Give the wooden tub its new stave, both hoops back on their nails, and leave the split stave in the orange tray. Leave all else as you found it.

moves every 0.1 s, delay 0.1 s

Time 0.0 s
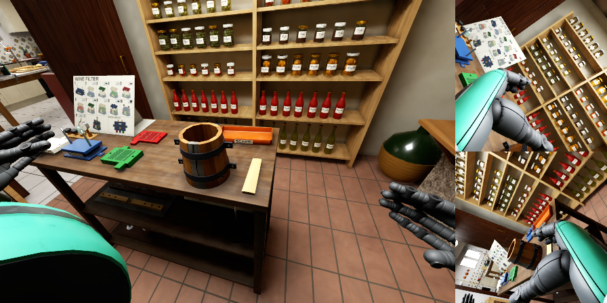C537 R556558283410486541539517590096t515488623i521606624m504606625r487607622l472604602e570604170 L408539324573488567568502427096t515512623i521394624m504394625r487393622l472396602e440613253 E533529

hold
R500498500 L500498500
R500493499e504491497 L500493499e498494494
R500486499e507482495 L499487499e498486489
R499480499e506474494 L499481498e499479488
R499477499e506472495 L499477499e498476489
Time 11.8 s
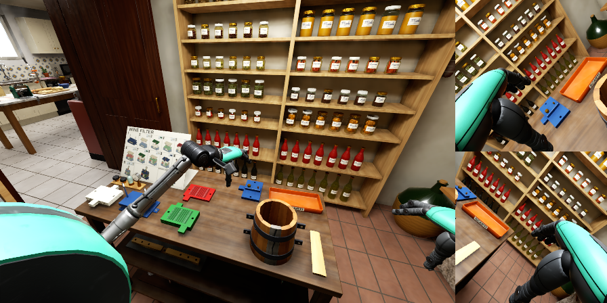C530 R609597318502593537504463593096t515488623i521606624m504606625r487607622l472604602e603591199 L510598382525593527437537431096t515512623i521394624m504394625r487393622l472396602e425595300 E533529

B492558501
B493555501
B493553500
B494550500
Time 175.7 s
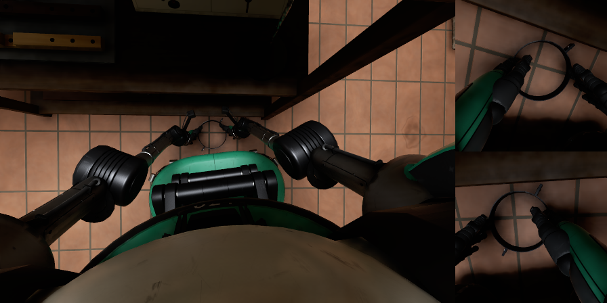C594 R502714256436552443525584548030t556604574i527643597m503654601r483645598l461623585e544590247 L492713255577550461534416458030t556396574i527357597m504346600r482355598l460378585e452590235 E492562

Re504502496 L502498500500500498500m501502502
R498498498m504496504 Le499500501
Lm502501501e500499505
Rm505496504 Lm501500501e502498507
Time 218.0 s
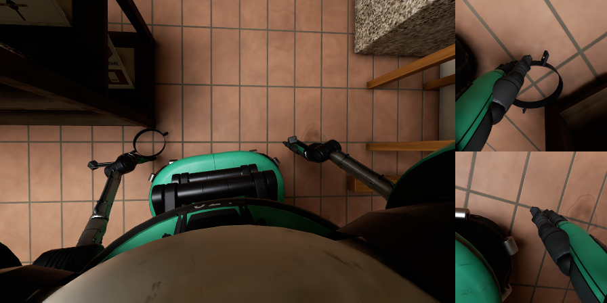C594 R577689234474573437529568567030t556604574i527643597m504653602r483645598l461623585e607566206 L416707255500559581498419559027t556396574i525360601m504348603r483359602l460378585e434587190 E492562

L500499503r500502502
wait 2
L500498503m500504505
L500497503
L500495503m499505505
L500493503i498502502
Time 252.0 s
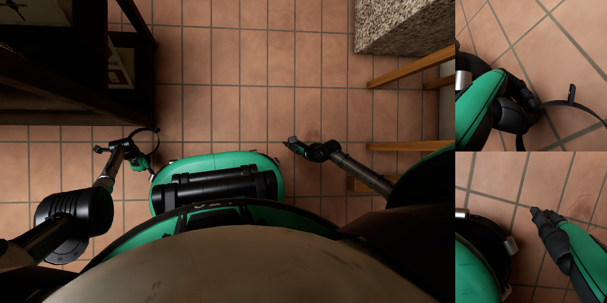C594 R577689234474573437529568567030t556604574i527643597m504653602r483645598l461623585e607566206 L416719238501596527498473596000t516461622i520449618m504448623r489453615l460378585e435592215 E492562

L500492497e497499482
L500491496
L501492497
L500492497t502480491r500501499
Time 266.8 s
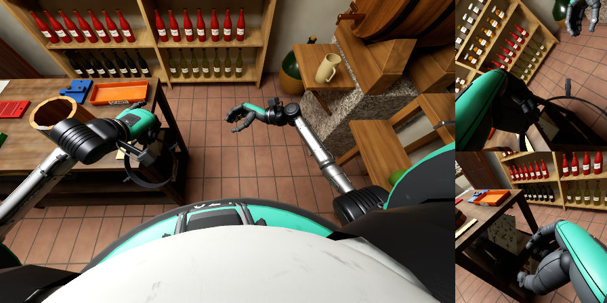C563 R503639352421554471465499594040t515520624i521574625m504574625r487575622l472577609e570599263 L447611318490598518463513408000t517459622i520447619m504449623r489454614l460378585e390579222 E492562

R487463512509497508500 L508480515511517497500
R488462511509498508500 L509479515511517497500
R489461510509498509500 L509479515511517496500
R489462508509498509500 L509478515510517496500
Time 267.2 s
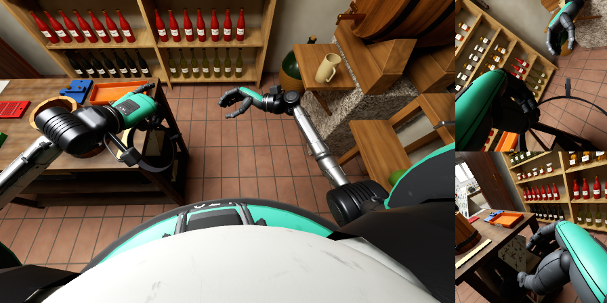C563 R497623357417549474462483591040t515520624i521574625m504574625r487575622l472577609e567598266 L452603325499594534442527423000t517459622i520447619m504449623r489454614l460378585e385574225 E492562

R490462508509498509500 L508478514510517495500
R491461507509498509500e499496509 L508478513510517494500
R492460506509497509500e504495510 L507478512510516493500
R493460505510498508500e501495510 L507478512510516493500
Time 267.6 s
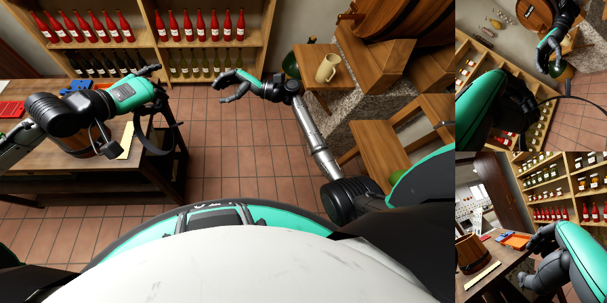C563 R493608360412541477462467587040t515520624i521574625m504574625r487575622l472577609e565598269 L456594331515588545428541444000t517459622i520447619m504449623r489454614l460378585e381567230 E492562

R493461504510498509500e494498508 L507478511510516492500
R493459503510498509500e497496508 L507477511509516492500
R493460502509498509500e501496510 L508478509509516491500
R495459501509498509500e499496509 L509477508509516490500
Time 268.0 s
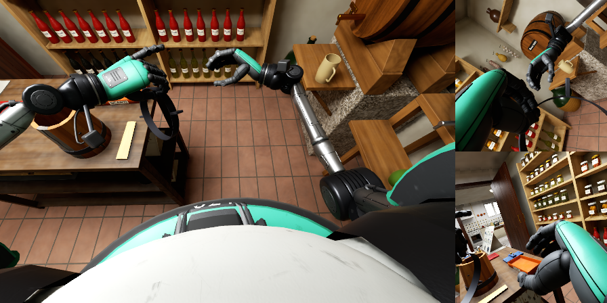C563 R490591362408533480465451580040t515520624i521574625m504574625r487575622l472577609e564596273 L460585336534579551423555467000t517459622i520447619m504449623r489454614l460378585e380565234 E492562

R496460501510498509500e496497508 L509479507509516489500
R497459500510498509500e499495509 L509478508508515489500
R497461499510498509500e499495508 L509478507508515488500
R498464498509499508500e496496507 L508478507507515488500
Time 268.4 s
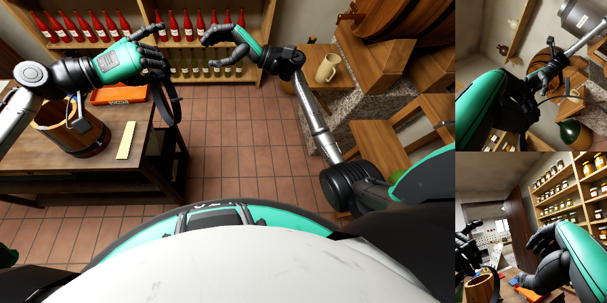C563 R488574362405525481469437571040t515520624i521574625m504574625r487575622l472577609e564594277 L464576339556566550428569491000t517459622i520447619m504450623r489454614l460378585e388576240 E492562

R499472498507499507500e496498505 L508479506507515487500
R499481498504499505500e500498504 L508479506506514487500
R500491499 L509480506505513487500
L509480506504512488500
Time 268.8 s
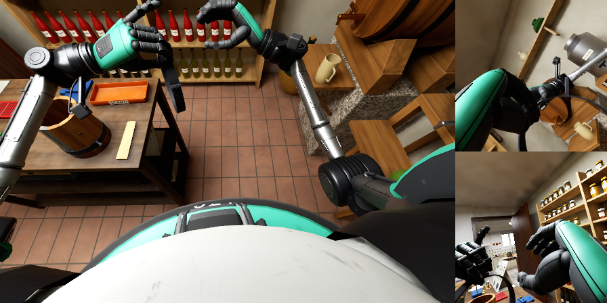C563 R487563361403518482474427564040t515520624i521574625m504574625r487575622l472577609e564593279 L468567341576549542442580512000t517459622i520447619m504450622r489454614l460378585e398582249 E492562

R501500499500500500500 L507485504503510490500
R500500499 L504490502502506493500
L502495501
L500497500500501499500
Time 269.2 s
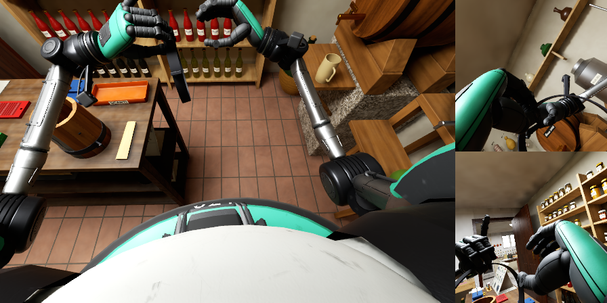C563 R487562361403518482475427563040t515520624i521574625m504574625r487575622l472577609e564593279 L471560343588535533456587524000t517459622i520447619m504450622r489454614l460378585e405584257 E492562

hold
L500500500
hold
hold
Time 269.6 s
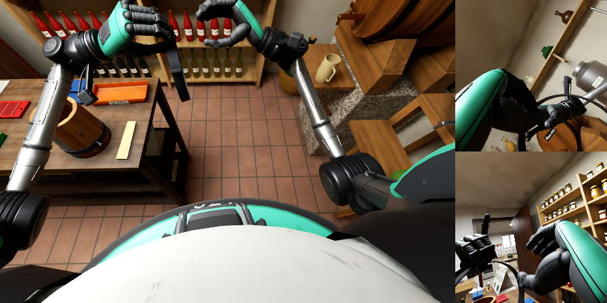C563 R487562361403518482475427563040t515520624i521574625m504574625r487575622l472577609e564593279 L471560343588534532457587524000t517459622i520447619m504450622r489454614l460378585e405584258 E492562

B499502499
L500499499 B499506498
B498510496
B498513495
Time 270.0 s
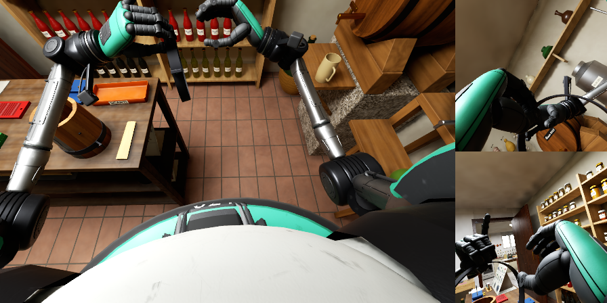C563 R487562361403517482475427563040t515520624i521574625m504574625r487575622l472577609e563593279 L471560343588535532457587524000t517459622i520447619m504450622r489454614l460378585e405584258 E492562

B497517494
B497520494
B496523492
B495526491
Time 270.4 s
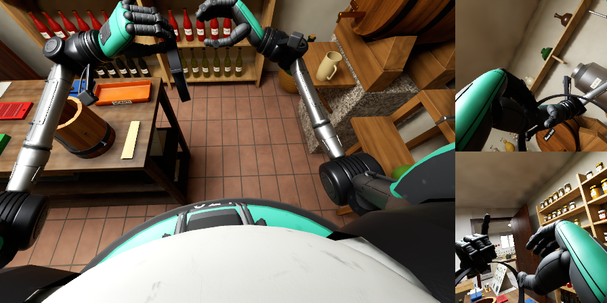C563 R487562361403517482475427563040t515520624i521574625m504574625r487575622l472577609e563593279 L471560343588535532457587524000t517459622i520447619m504450622r489454614l460378585e405584258 E492562

B494530490
B494533489
B494536488
B493538487
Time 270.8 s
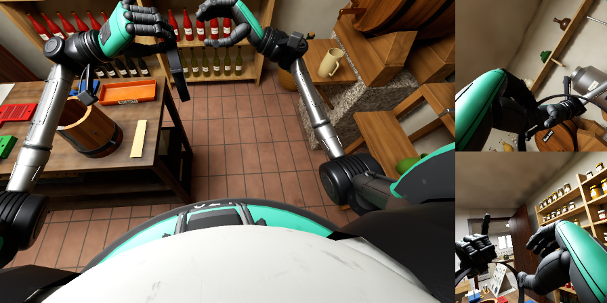C563 R487562361403517482475427563040t515520624i521574625m504574625r487575622l472577609e563593279 L471560343588535532457587524000t517459622i520447619m504450622r489454614l460378585e405584258 E492562

B493541486
B493543484
B492546484
B491548483
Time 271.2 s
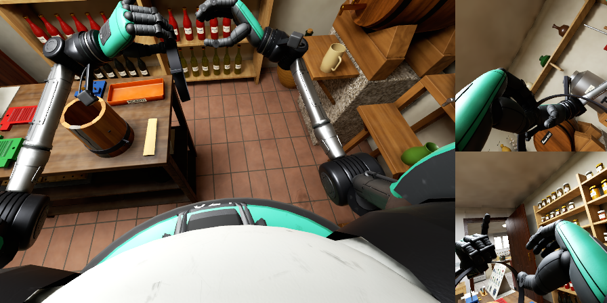C563 R487562361403517482475427563040t515520624i521574625m504574625r487575622l472577609e563593279 L471560343588535532457587524000t517459622i520447619m504450622r489454614l460378585e405584258 E492562

B491551483
B491552482
B491554482
B491555481
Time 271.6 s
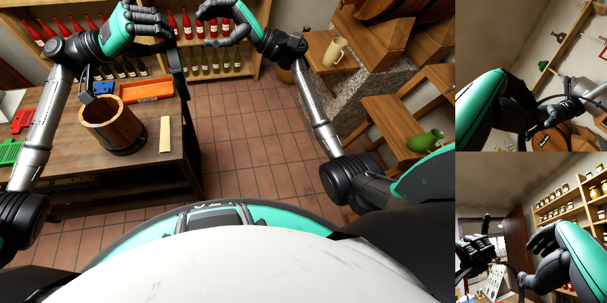C563 R487562361403518482475427563040t515520624i521574625m504574625r487575622l472577609e564593279 L471560343588534532457587524000t517459622i520447619m504450622r489454614l460378585e405584258 E492562

B491557480
B490558480
B490559480
B490560480
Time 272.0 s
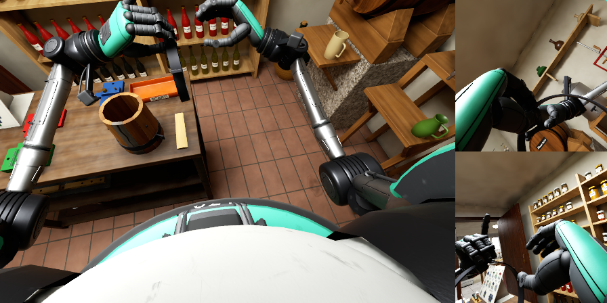C563 R487562361403517482475427563040t515520624i521574625m504574625r487575622l472577609e563593279 L471560343588535532457587524000t517459622i520447619m504450622r489454614l460378585e405584258 E492562

B490561479
B489561479
B490560479
B490561479
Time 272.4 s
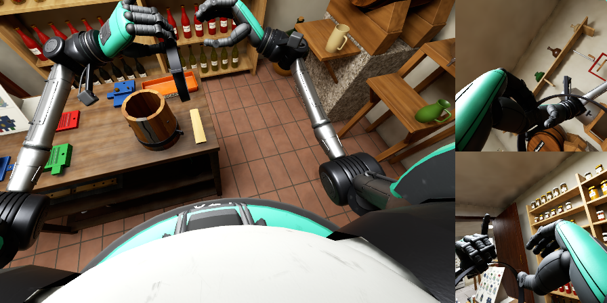C563 R487562361403518482475427563040t515520624i521574625m504574625r487575622l472577609e564593279 L471560343588534532457587524000t517459622i520447619m504450622r489454614l460378585e405584258 E492562

B490561479
B489560479
B490559479
B490559479
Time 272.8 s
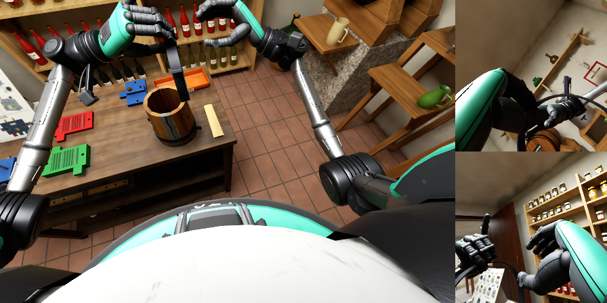C563 R487562361403518482475427563040t515520624i521574625m504574625r487575622l472577609e564593279 L471560343588534532457587524000t517459622i520447619m504450622r489454614l460378585e405584258 E492562

B490558480
B490557481
B491556481
B491554481
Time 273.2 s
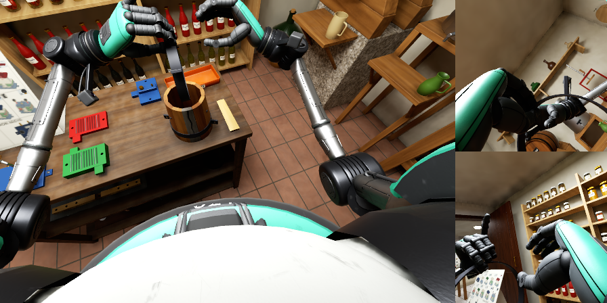C563 R487562361403518482475427563040t515520624i521574625m504574625r487575622l472577609e564593279 L471560343588534532457587524000t517459622i520447619m504450622r489454614l460378585e405584258 E492562

B491552482
B491550483
B492548484
B492545484
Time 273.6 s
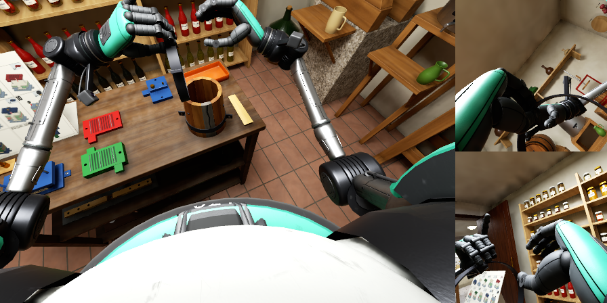C563 R487562361403518482475427563040t515520624i521574625m504574625r487575622l472577609e564593279 L471560343588534532457587524000t517459622i520447619m504450622r489454614l460378585e405584258 E492562

B493543485
B493541486
B493538487
B494535488
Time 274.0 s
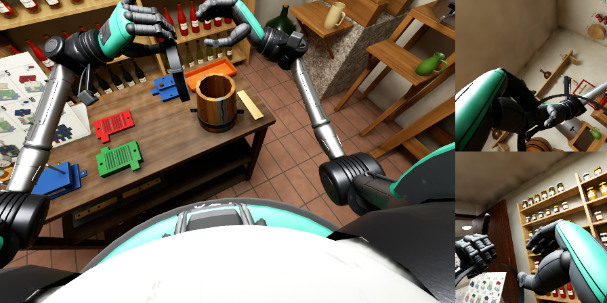C563 R487562361403518482475427563040t515520624i521574625m504574625r487575622l472577609e564593279 L471560343588534532457587524000t517459622i520447619m504450622r489454614l460378585e405584258 E492562

B495532489
B495530490
B495526491
R501500500 B496523492
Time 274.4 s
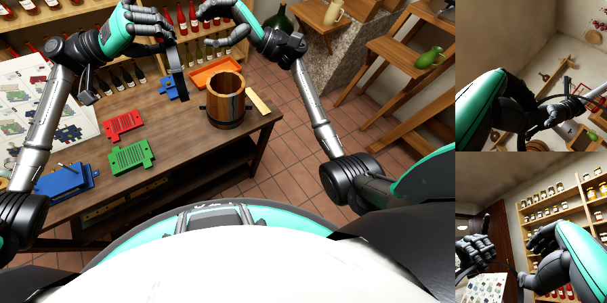C563 R487562361403518482475427563040t515520624i521574625m504574625r487575622l472577609e564593279 L471560343588534532457587524000t517459622i520447619m504450622r489454614l460378585e406584258 E492562

B496519493
B497517494
B497513496
B498510497
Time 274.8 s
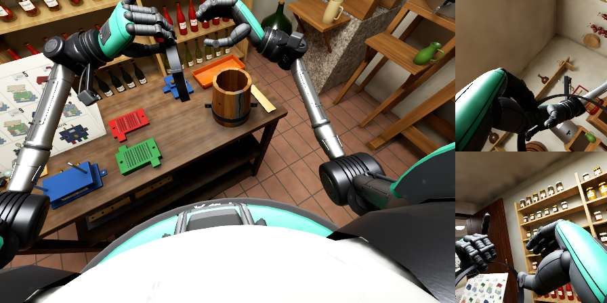C563 R487562361403518482475427563040t515520624i521574625m504574625r487575622l472577609e564593279 L471560343588534532457587524000t517459622i520447619m504450622r489454614l460378585e406584258 E492562

B499506498
hold
hold
hold
